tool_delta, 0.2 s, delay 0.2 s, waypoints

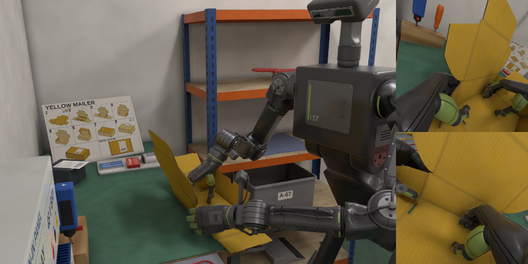R -4 538 1082, 0 100 -10, -96 -2 -28, 41, tips 16 20 124, 21 77 126, 4 76 125, -13 78 122, -27 80 110. L 11 512 950, -9 46 88, 99 -3 12, 37, tips 16 -31 122, 21 -84 125, 4 -81 125, -12 -81 122, -28 -83 109. Base. Camera 556, -1 27 96, 100 3 0

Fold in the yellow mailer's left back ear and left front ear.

R500497511504501499504t499500500m500509504r500500500l500500500 L500495502500500500463t502475492i499523497m500514499r500508500l500508500 B500500500
